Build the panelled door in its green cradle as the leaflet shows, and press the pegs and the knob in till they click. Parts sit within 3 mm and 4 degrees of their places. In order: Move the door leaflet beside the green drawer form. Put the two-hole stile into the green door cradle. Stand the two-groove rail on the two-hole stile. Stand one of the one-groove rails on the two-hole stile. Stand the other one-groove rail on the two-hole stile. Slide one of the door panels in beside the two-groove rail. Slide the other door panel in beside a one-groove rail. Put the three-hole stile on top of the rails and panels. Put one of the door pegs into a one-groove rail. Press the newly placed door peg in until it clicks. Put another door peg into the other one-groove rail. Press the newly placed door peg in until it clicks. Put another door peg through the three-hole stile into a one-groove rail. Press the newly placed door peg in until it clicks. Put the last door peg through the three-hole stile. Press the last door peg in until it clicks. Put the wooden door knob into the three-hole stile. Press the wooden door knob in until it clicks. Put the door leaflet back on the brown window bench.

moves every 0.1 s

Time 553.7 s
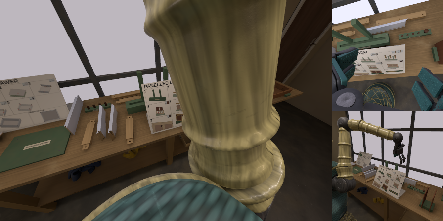C543 R562535391474590535596529497112e494458287 E461543

hold
R500498500
R500495500e500496500
R500491499e500490500
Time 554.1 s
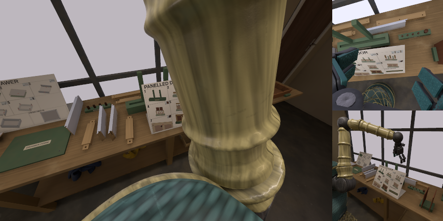C543 R562534391474590535596529497112e494459287 E461543

R499487499e500486500
R499483499e500483500
R500479500e500481500
R500475500e500479499
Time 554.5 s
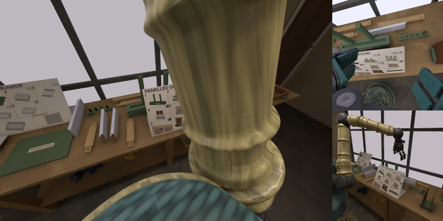C543 R562534391474590535596529497112e494459287 E461543

R500474500e500479499
R499477499e500479499
R499479499e500479500
R500479500e500479500
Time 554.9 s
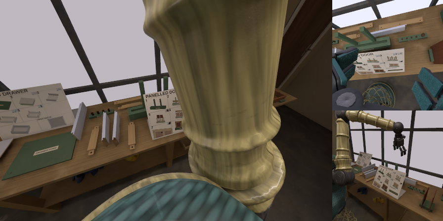C543 R562533391474590535596529497112e494459287 E461543

R500480500e500479501
R500480499e500479500
R500479499e500479500
R500478500e500479500
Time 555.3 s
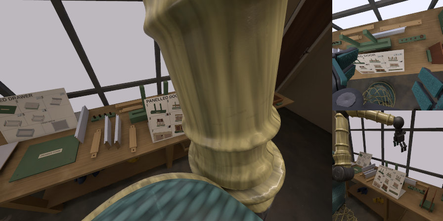C543 R562533391474590535596529497112e494459287 E461543

R500479500e500479500
R499480500e500479500
R499479500e500479500
R500479499e500479500
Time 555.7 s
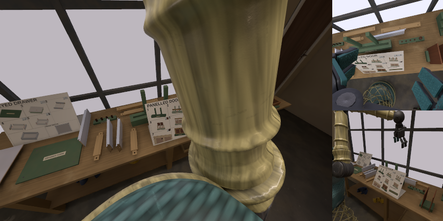C543 R562533391474590535596529497112e494459287 E461543

R500479499e500479500
R500479499e500479500
R500478500e500479500
R499478500e500479500
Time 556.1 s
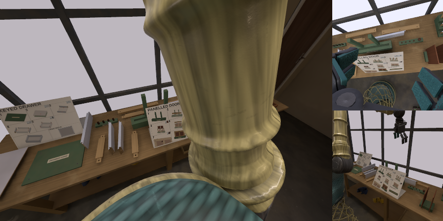C543 R562533391474590535596529497112e494459287 E461543

R499479500e500479500
R500480499e500479500
R500479499e500479500
R500479500e500479500
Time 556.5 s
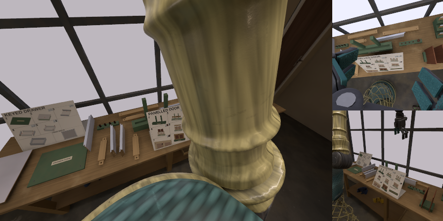C543 R562533391474590535596529497112e494459287 E461543

R500479500e500479500
R499479500e500479500
R499479499e500479500
R500481499e500479500
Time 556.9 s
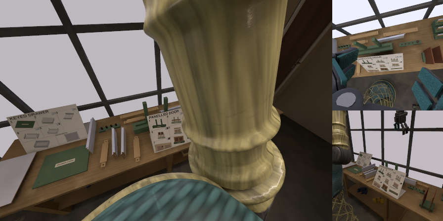C543 R562533391474590535596529497112e494459287 E461543

R500485499e500479502
R500490500e500485502
R500494500e500493500
hold
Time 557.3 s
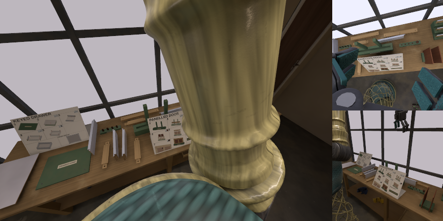C543 R562535391474590535596529497112e494458287 E461543

R499498500
hold
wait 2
R500500500
R498504501499498499500
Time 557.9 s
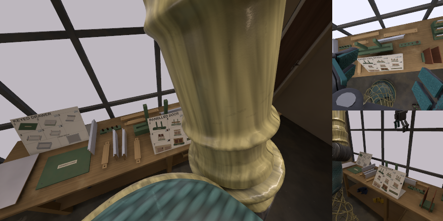C543 R562535391474590534596528497112e494458287 E461543

R496511503497495498500
R492520506494491497500e506500513
R489529508491487495500e509500518
R487537509489483494500e510501524
